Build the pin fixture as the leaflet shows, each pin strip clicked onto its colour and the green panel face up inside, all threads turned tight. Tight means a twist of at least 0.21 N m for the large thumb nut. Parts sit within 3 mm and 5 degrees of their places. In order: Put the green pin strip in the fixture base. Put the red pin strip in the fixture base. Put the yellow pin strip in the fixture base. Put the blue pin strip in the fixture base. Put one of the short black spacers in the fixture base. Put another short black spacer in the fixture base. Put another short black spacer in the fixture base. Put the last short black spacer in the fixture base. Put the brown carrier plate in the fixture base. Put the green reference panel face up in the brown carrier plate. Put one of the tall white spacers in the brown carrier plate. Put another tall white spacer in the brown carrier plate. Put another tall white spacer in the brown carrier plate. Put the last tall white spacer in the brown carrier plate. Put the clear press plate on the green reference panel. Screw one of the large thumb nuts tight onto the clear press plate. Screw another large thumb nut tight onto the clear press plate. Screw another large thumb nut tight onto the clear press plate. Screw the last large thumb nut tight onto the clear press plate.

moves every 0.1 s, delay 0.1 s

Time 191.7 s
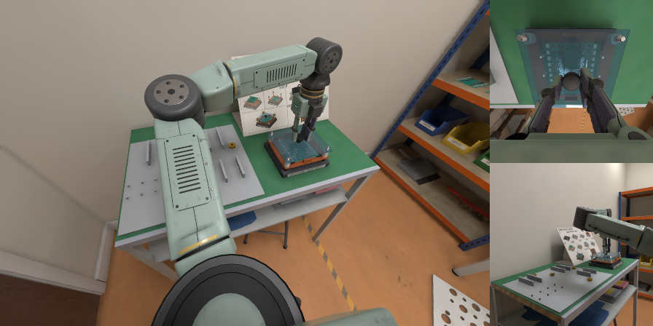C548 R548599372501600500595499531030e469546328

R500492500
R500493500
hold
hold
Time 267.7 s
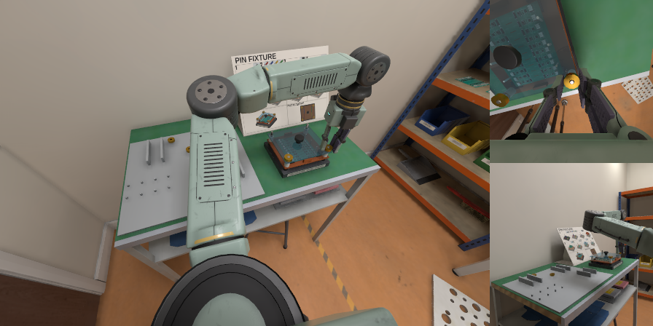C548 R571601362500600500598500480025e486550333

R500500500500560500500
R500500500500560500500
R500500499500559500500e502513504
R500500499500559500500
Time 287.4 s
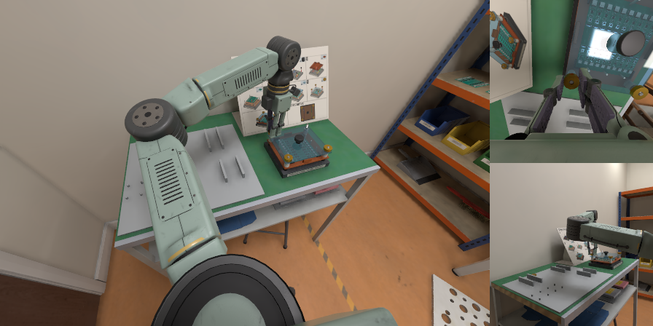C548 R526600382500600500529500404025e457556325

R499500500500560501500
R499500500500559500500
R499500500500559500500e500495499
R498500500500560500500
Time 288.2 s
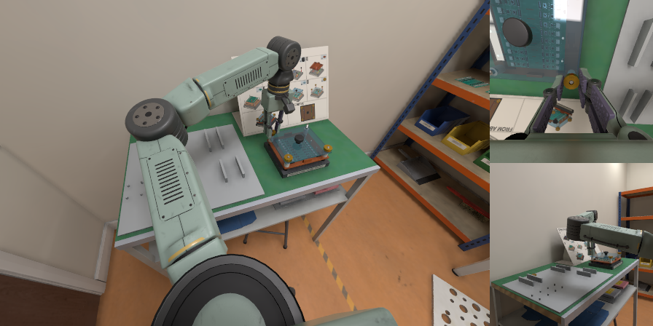C548 R526601381500600499401500483025e457557326

R499501501501559500500
R499501501501556500500
R500500501500535500500
R500500501500515500500
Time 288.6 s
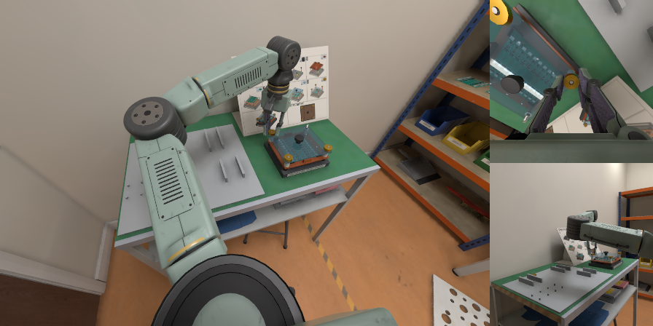C548 R526600381500600500419500558025e457557326

hold
hold
R500500501500491500510
R500500501500480500508
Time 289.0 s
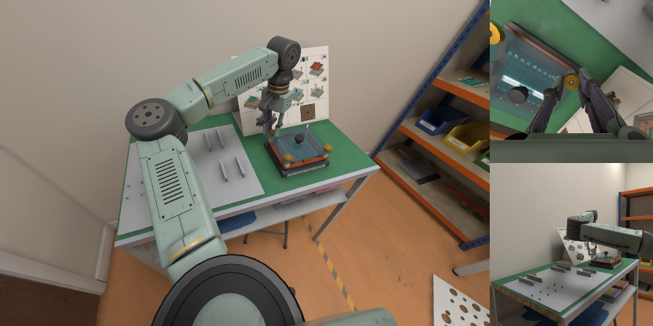C548 R526600381500600499422500562025e457557326

R500500501501463500500
R500500500501448500500
R500500499500440500500
R500500499500438500500
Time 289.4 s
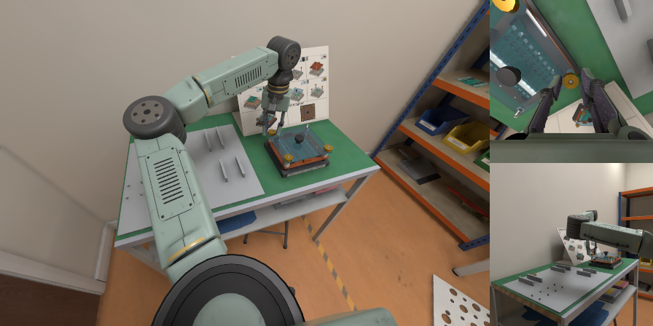C548 R526600382500600500400500509034e457554325

R500500500500439500500
R501500500500439500500
R500500500500440500500
R500500500500439500500
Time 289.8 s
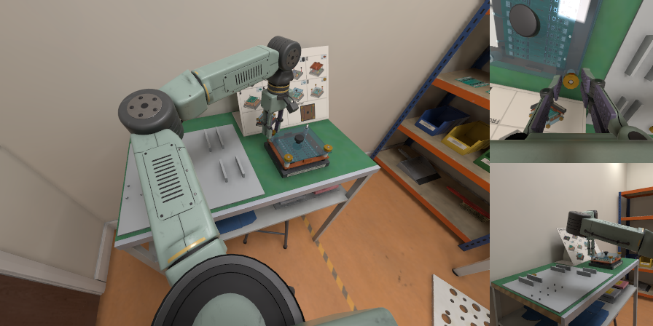C548 R526601381499600500429499430034e457550324

R500500500500439500500
R500500500500438500500
R500500500500439500500
R499500500500438500500e500493497
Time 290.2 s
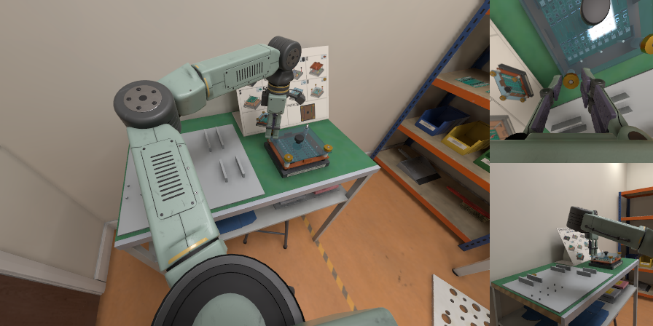C548 R526601381499600500507500400034e458545322

R500500501500439500500e499499499
R500500500500439500500
R500500500500439500500e499501500
R500499500500440500500
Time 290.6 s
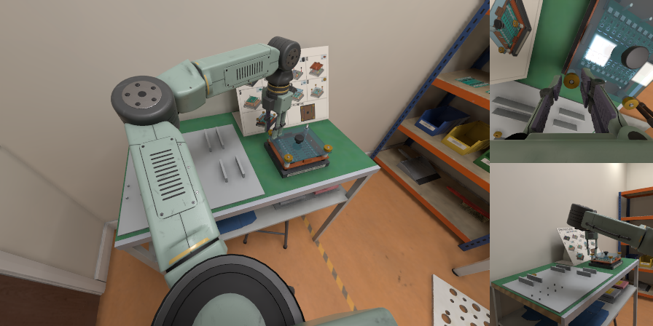C548 R526601381500600499581500441034e458544322

R500500500500439500500e500498499
R500500500500438500500e499503501
R500500500500438500500
R500500500500440500500e500498499
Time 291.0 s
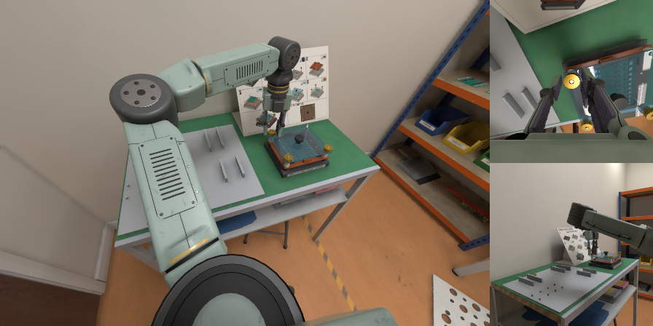C548 R526601382500600500597500523034e458545322

R500500500500439501500e500501500
R500500500500438500500
R500500500500439500500e500502501
R500500500500438500500e500503501
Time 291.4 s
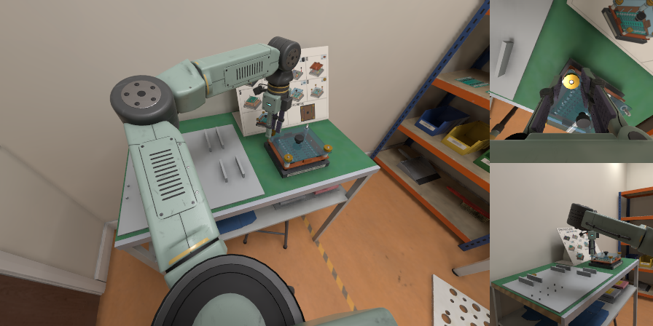C548 R526601382500600500546500589034e458544322

R500500500500438500500
R500500500500443500500
R500499500500463500500
R500500500500485500500
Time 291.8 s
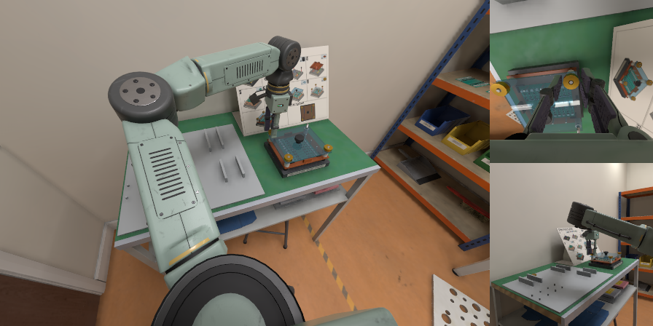C548 R526600382500600500466500594034e458542321

hold
hold
R500500500500503500489
R500501500500508500500
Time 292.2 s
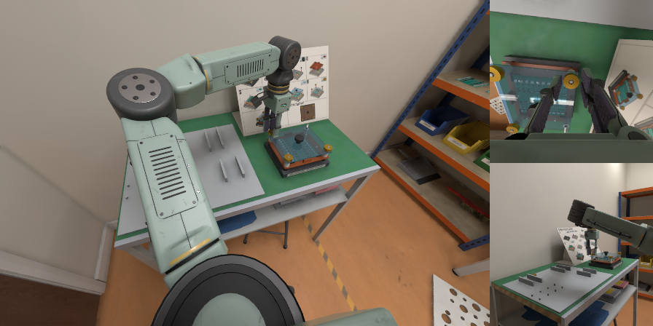C548 R526600382500600500461500592034e458541321

R500500500500519500500
R500500500500531500500
R499500500500545500500
R499500500500553500500
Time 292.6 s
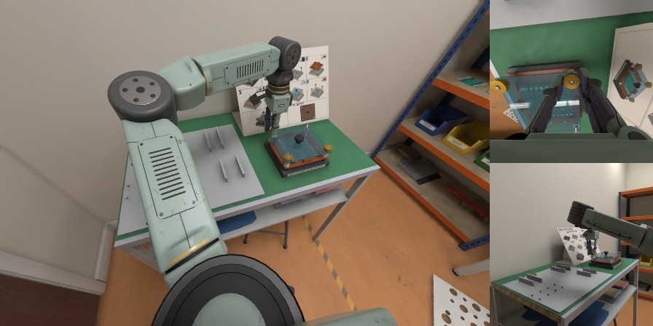C548 R526600381500600500492500600026e458544322

R500500501500559500495
R500500500500559500500
R500500500500560500500e498516505
R500500500500559500500
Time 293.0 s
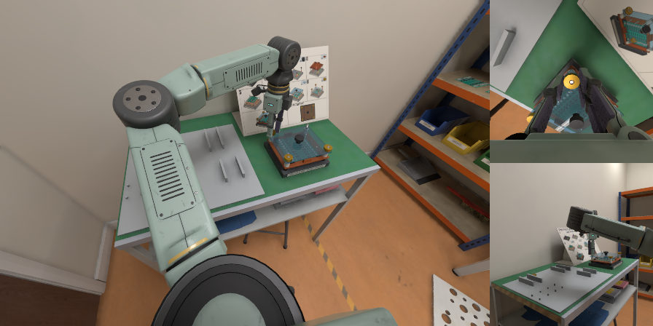C548 R526600381500600500568500574026e457549323

R500500500500560500500
R500500500500560500500
R500500500500560500500
R500500500500560500500
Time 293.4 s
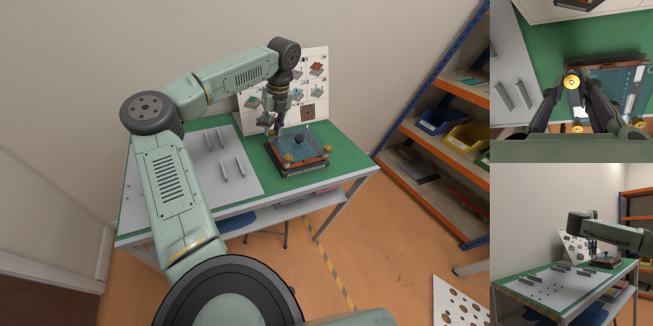C548 R526601382499600500600501498026e457554325

R500500499500559500500
R500500499500559500500
R500500499499560500500
R500500499499561500500e500497499
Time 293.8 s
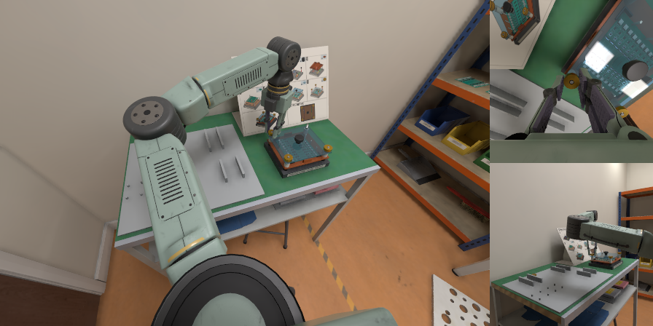C548 R526601382500600500565500424026e457557326

R500500499500559500500
R499500499500560500500
R499500499500559500500
R499500499500560500500e500498500
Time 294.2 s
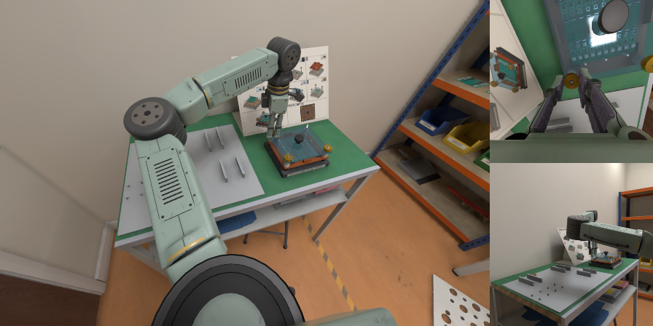C548 R526601382500600500487500401026e457557325

R499500499500560500500e499494498
R499500499500560501500
R499500500500559501500
R499500500500560500500
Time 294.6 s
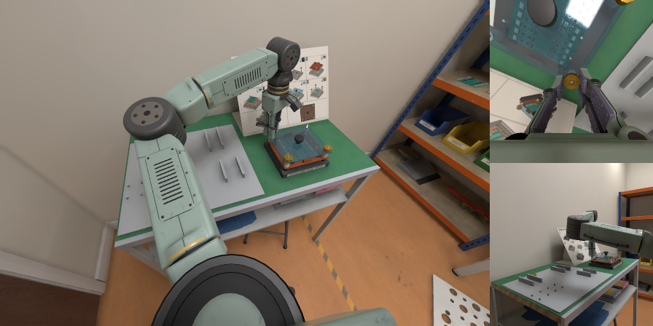C548 R526601382500600500417500444026e457557326

R499500500500560500500e500496499
R499500500500560500500e500492498
R499500500500560500500
R499500500500556500500
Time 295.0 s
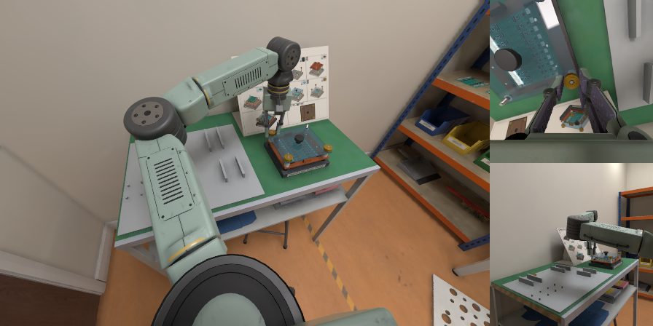C548 R526601381500600500403500525026e457556325

R499500500500535500500
R499500500500515500500
hold
hold
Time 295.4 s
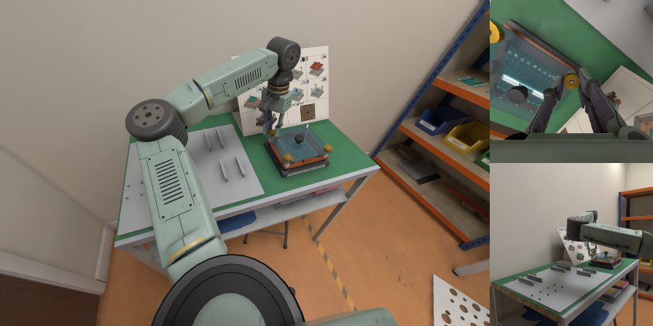C548 R526601381500600499422500563026e457558326

R499500500500491500510
R499500500500479500508
R500500501500462500500
R501500500500448500500
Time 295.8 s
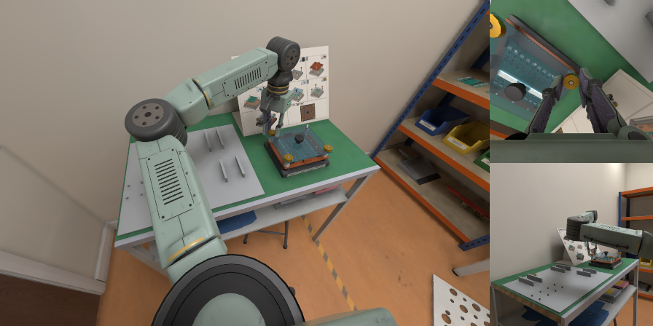C548 R525601381500600500412500547034e457557325

R501500500500440500500
R500500500500440500500
R499500500500438500500
R500500500500439500500
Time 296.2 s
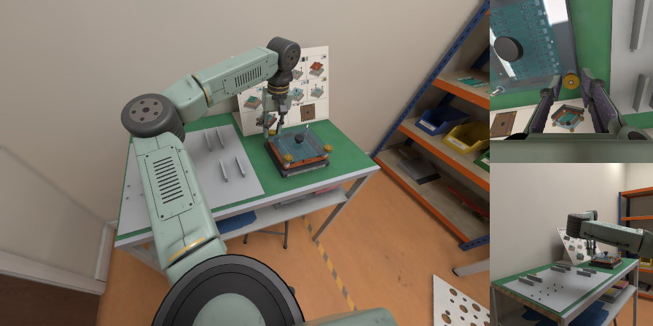C548 R526601382500600500406500467034e457553324

R500500500500438500500
R500500500500440500500
R500500500500439500500
R500500500500438500500
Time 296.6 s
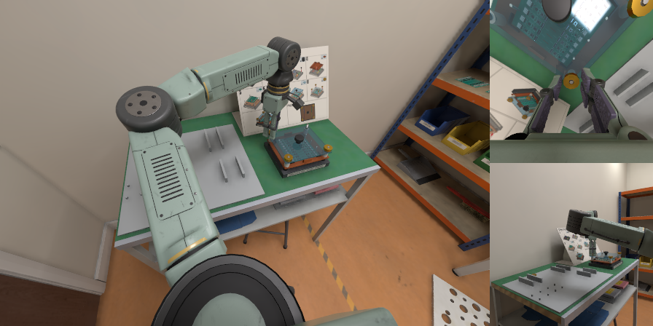C548 R526601381500600500464500407034e457548323

R500499500500439500500
R500500500500439500500
R500500500500439500500e500498499
R500500500500440500500
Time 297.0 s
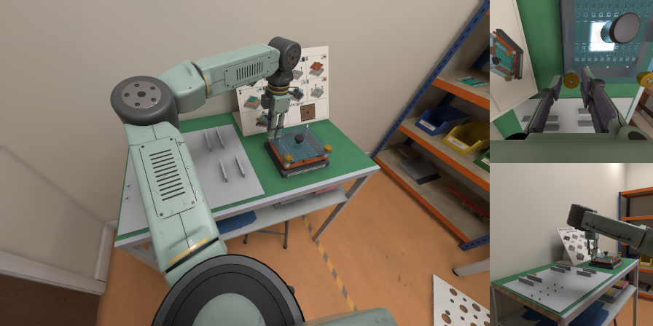C548 R526601382499600500549500413034e458544322

R500500500500439500500e499501500
R500499500500440500500e499502500
R500500500500439500500
R499500500500438500500e499502500
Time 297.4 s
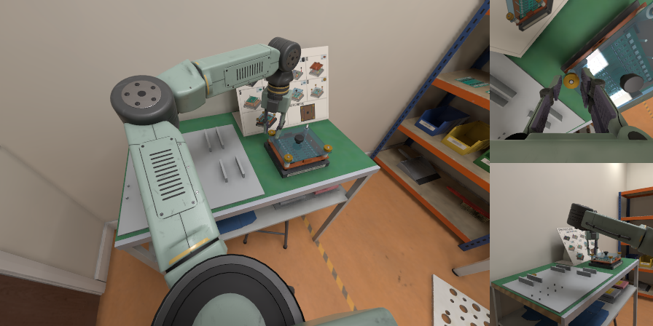C548 R526601381500600500598500479034e458544322

R500500500500438500500
R500501500500440500500e500498499
R500500500500439500500e500502501
R500499500500439500500
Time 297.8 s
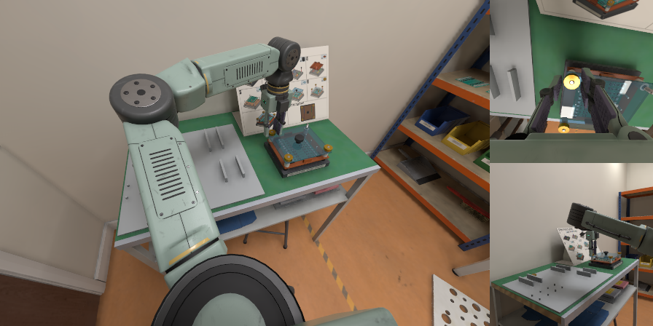C548 R526601382500600500578500562034e458544322

R500500500500438500500e500497499
R500500500500439500500e500501501
R500501500500440500500e500502501
R500501500500442500500
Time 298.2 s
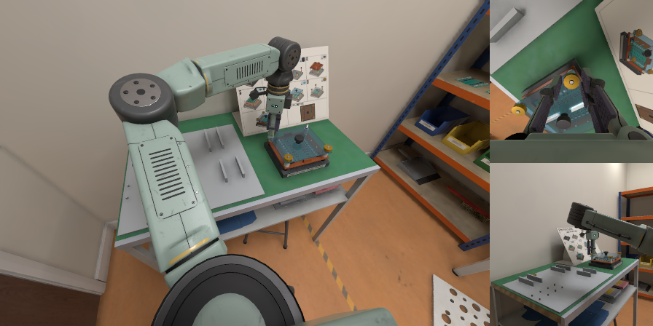C548 R526601382500600500504500600034e458545322

R500499500500462500500
hold
R500500500500498500500
hold
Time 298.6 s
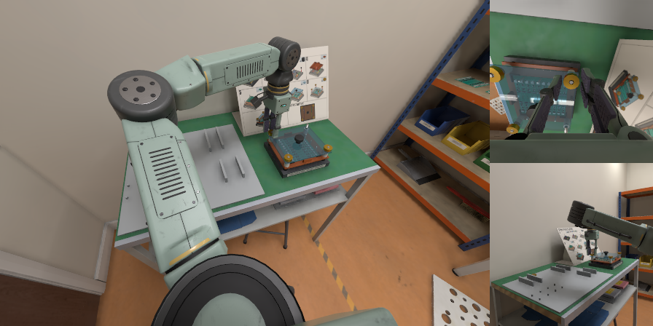C548 R526601382500600500461500592034e458542321

R500500500500500500500
R500500500500500500489
R500500500500503500500
R500500500500508500500
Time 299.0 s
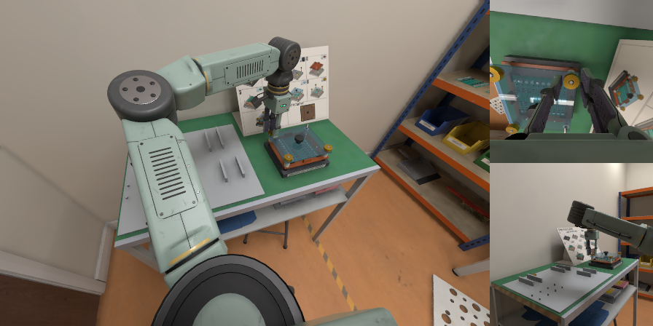C548 R526601381500600500462500592027e458542321

R500500500500519500500
R499500501500531500500
R499500501500544500495
R499500501500553500500
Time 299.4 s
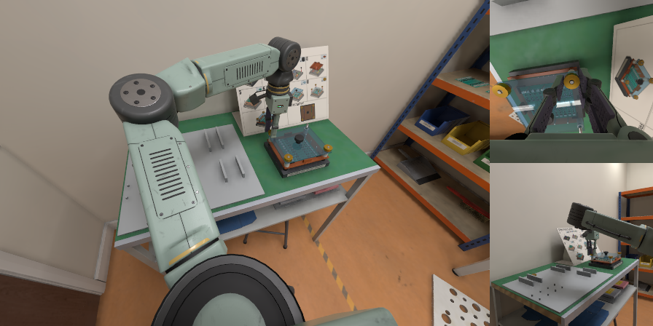C548 R526601381500600500501500600026e458545322

R500500501500559500500
R500500501500559500500
R500500501500560500500
R500500500500560500500e498514504
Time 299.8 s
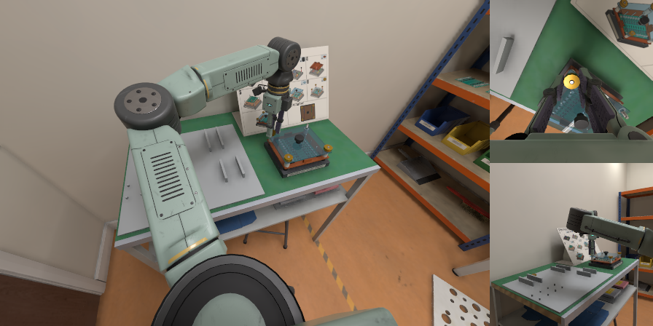C548 R526601381500600500575500567026e457549323

R500500500500560500500
R500500500500559500500
R500500500500559500500
R500500500500560500500
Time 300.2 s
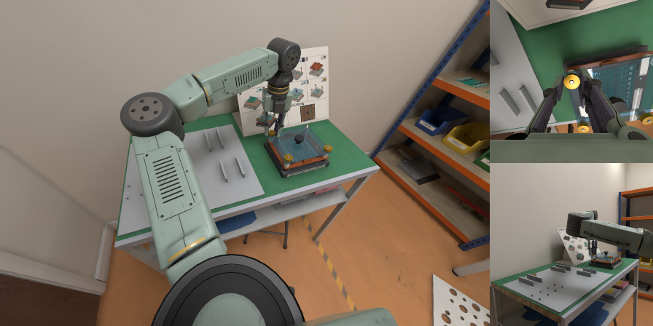C548 R526601382500600500599500488026e457554325

R500500500500559500500
R500500500500559500500
R500500499500559500500
R500500499500559500500e499499499
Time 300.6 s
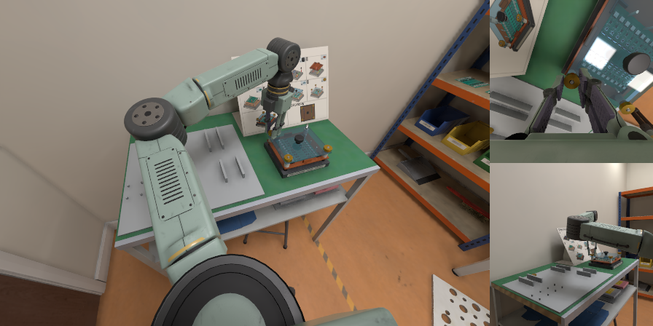C548 R526601382500600500558500418026e457557326

R500500499500561500500
R500500499500559500500
R500500499500560500500
R500500499500559500500e500496499
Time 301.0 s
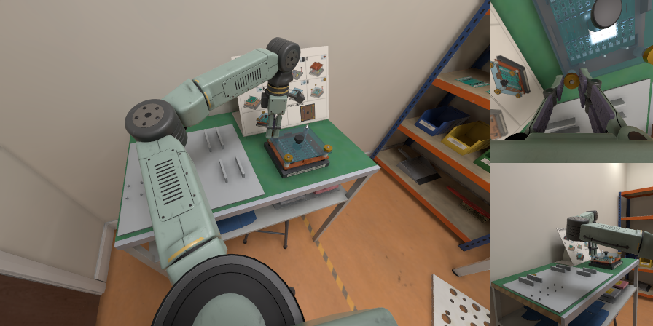C548 R526601382500600500477500403026e457558326

R499500499500560500500e500491498
R499500499500560500500
R499500499500560500500
R499500499500558500500
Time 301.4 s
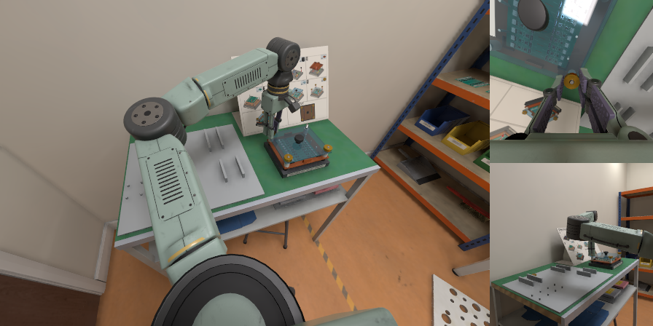C548 R526601382500600500411500454026e457557325

R499500499500559500500e500496499
R499500500500559500500
R499500500500560500500e499498499
R499500500500556500500
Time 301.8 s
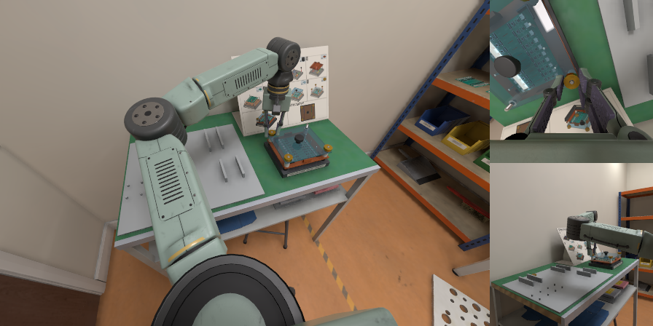C548 R526601381500600500406500534026e457557326

R499500500500537500500
hold
hold
R499500500500500500500
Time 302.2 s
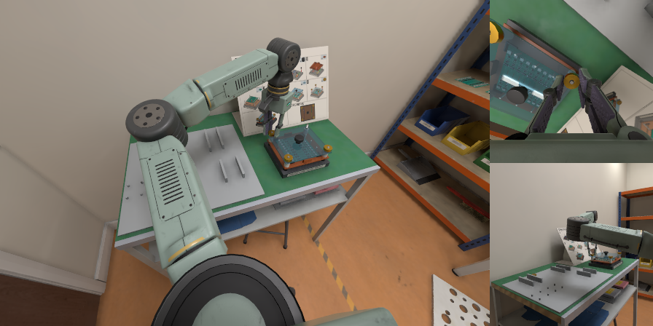C548 R526601381500600500422500563026e457558326

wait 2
R499500500500491500510
R499500500500479500508
R499500500500463500500
R500500500500449500500
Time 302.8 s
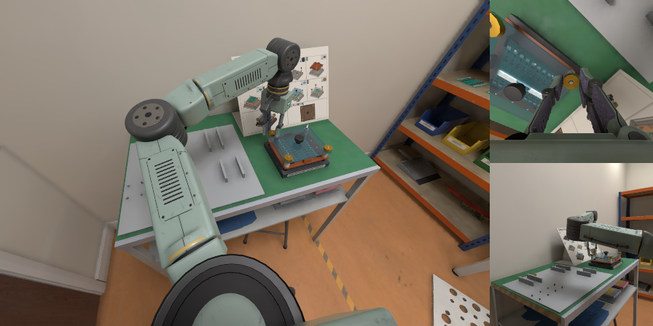C548 R526601381500600500412500547034e457557325

R501500500500442500500
R500500500500439500500
R500500500500441500500
R500500500500440500500
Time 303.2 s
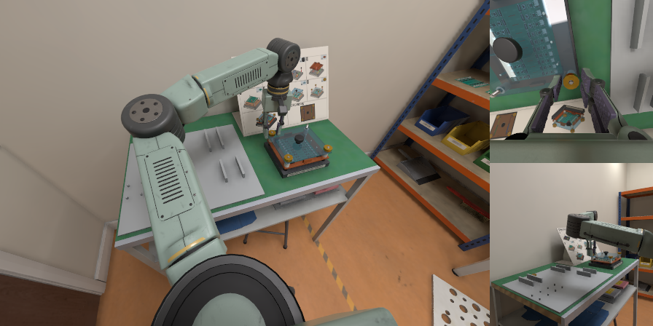C548 R526601381500600500406500467034e457553324

R500500500500441500500
R500500500500441500500
R500500500500440500500
R500500500500439500500
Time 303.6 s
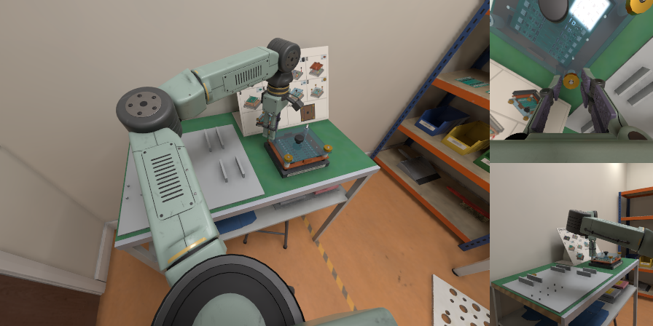C548 R526601381500600500461500408034e457549323

R500499500500440500500
R500500500500441500500
R500500500500440500500e501496499
R500500500500441500500e500500500
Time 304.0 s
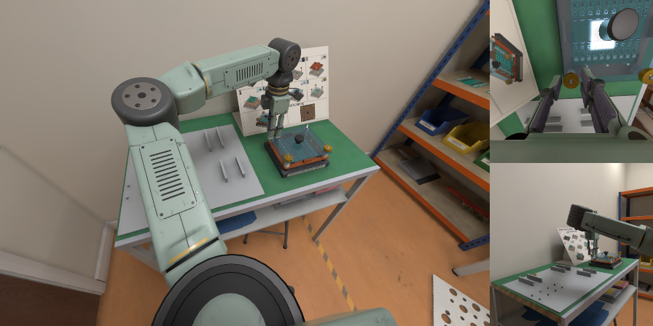C548 R526601381500600500543500410034e458545322

R500500500500440500500
R500500500500439500500e500501500
R500499500500440500500
R500500500500440500500e499501500
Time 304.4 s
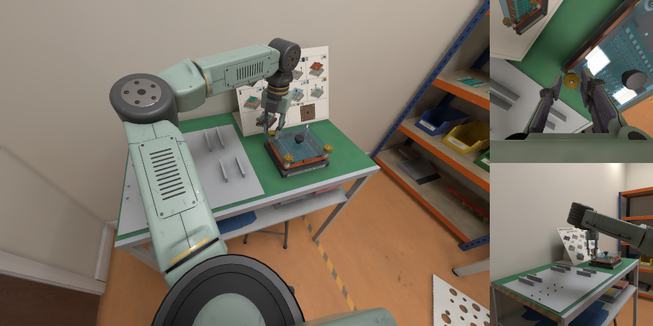C548 R526601381500600500596500473034e458545322

R500499500500440500500e499503501
R500501500500439500500
R499501501500440500500e500500500
R500499500500441500500e500502501
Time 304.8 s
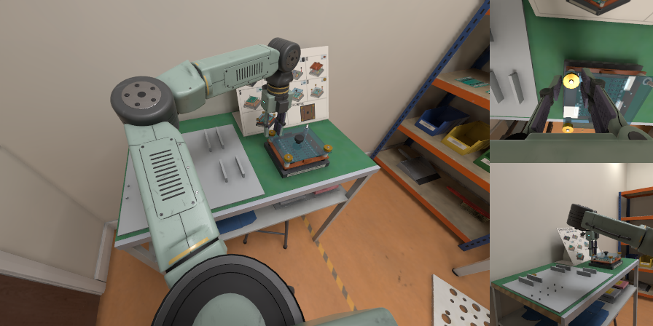C548 R526601381500600500583500556034e458544322

R500500500500441500500
R500500500500444500500
R500500500500463500500
hold
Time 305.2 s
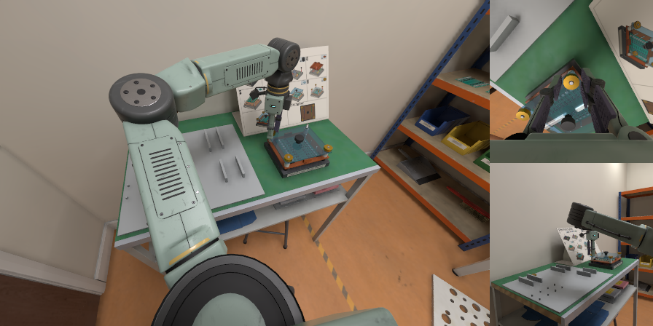C548 R526601382500600500519500598034e458542321

hold
R500500500500500500500
hold
hold
R500500500500501500466
